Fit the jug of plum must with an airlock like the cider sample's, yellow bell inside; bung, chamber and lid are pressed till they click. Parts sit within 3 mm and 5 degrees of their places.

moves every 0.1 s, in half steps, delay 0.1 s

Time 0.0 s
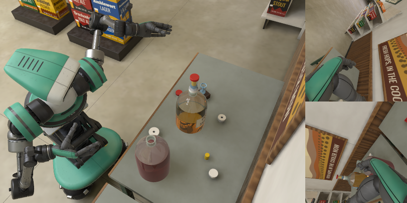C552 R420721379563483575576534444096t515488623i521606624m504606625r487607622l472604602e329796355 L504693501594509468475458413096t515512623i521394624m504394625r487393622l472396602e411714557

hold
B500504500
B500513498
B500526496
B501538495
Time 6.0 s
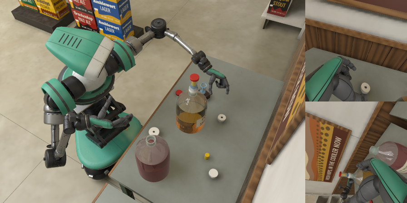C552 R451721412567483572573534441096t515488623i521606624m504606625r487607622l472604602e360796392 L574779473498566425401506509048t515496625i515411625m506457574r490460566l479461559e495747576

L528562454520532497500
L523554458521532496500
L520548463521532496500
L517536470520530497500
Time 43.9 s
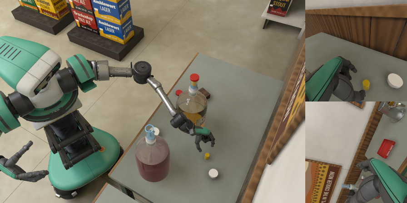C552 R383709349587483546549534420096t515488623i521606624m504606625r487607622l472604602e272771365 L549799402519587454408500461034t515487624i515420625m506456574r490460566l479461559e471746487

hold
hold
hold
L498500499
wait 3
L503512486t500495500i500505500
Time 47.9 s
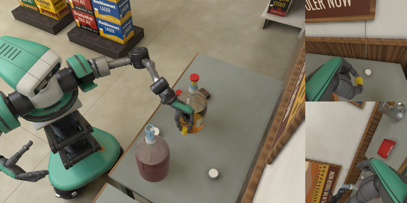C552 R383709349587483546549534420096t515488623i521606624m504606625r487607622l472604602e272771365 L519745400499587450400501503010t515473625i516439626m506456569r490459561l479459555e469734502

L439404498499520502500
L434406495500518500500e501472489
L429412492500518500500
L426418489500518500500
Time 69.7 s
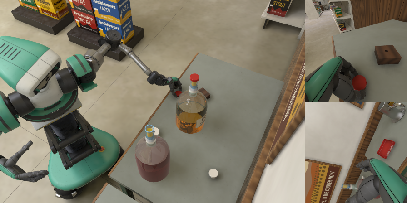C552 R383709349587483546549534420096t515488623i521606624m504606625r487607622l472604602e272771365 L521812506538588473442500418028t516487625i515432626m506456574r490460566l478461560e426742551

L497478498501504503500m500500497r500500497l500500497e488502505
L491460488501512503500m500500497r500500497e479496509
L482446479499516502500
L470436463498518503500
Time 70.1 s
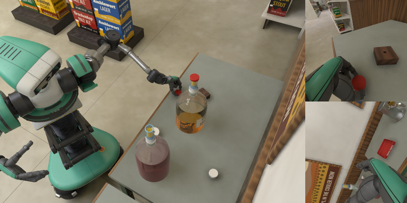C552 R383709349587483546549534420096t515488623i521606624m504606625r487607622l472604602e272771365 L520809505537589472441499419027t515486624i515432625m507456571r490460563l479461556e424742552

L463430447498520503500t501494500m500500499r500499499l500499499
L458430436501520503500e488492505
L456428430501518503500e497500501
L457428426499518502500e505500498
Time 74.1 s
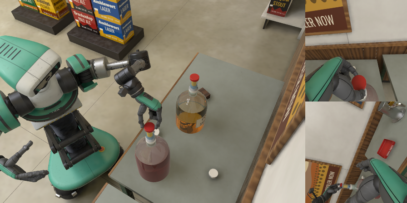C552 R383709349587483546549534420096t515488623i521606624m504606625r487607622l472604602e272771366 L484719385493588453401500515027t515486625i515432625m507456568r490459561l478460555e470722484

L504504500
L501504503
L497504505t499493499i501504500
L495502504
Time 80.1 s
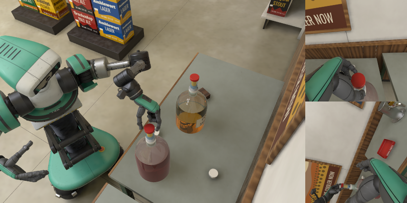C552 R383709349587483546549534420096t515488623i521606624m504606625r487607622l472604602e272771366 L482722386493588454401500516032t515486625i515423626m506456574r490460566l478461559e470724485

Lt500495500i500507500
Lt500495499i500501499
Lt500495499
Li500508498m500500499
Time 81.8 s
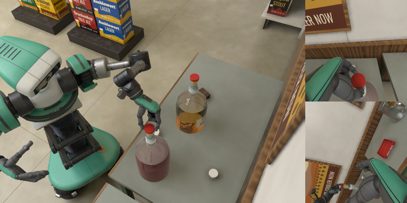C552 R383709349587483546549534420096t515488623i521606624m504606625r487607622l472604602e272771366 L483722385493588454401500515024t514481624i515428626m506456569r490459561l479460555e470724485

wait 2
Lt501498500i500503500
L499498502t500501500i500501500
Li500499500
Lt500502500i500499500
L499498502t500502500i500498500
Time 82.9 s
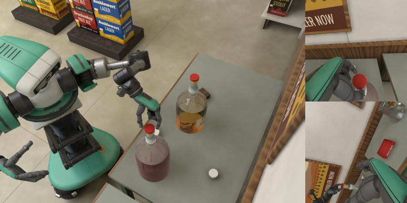C552 R383709349587483546549534420096t515488623i521606624m504606625r487607622l472604602e272771366 L483719387493588454401500515034t514487625i515420626m506456570r490460562l479460556e470723485

L516500571500498500500t501511500m500500503r500500502l500500502
L521506585502498501500i500494500r500500502
L519508589504500500500r500500502
L518508583505502498500m500500501r500500502l500501501
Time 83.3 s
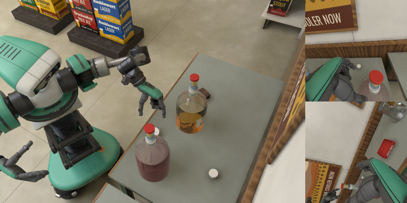C552 R383709349587483546549534420096t515488623i521606624m504606625r487607622l472604602e272771366 L486719402493588454401500514054t515501625i515406626m506456574r490460565l478460558e470725496

L516508571507502499500
L512506552507500499500
L509504537l501500501
L504502521503500499500
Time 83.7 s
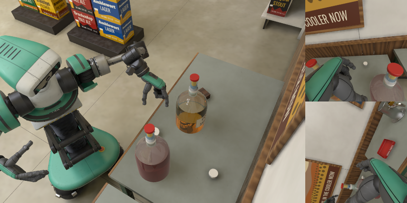C552 R383709349587483546549534420096t515488623i521606624m504606625r487607622l472604602e272771366 L489721416494590458401500515055t515501625i515406625m506456574r490460566l478461559e467728508

hold
hold
hold
hold
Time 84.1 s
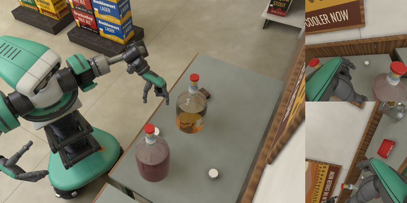C552 R383709349587483546549534420096t515488623i521606624m504606625r487607622l472604602e272771366 L490721417494591458401500515055t515501625i515406625m506456574r490460566l479461560e466729510

hold
hold
hold
hold
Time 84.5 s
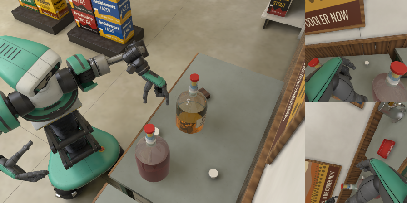C552 R383709349587483546549534420096t515488623i521606624m504606625r487607622l472604602e272771366 L490721417494591458401500515055t515501625i515406625m506456574r490460566l479461560e466729510

hold
hold
hold
hold
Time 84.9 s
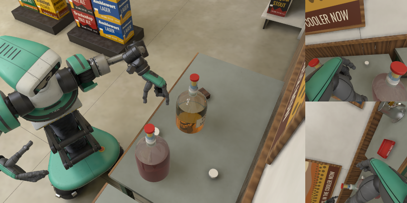C552 R383709349587483546549534420096t515488623i521606624m504606625r487607622l472604602e272771366 L490721417494591458401500515055t515501625i515406625m506456574r490460566l479461560e466729510

done
